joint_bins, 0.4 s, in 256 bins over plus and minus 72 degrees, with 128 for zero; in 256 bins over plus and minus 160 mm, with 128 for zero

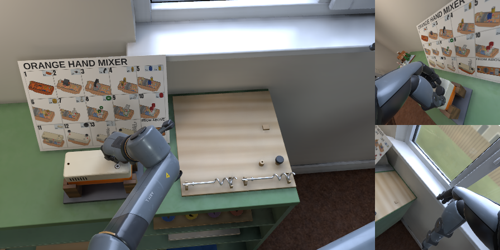R joints 25 90 27 107 -89 104 -157, 420 -331 405, 0 0 -100, 100 -1 0, 96, tips 17 -13 122, 29 106 123, 6 107 125, -18 107 121. L joints 106 95 -115 128 58 -66 98, 558 334 158, 1 -2 -100, -81 -58 0, 31, tips 17 -23 124, 26 -70 125, 6 -70 125, -13 -41 67. Torso joints 601. Camera 104 381 1011, 48 -24 -84, -41 -91 4

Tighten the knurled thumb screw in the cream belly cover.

128 128 128 128 128 128 128 255 128 128 128 128 128 128 128 128 128 128 128 128 129 101 133 109 162 88 191 82 128 128 128 128 128 128 128 128 128 128 128 128 129
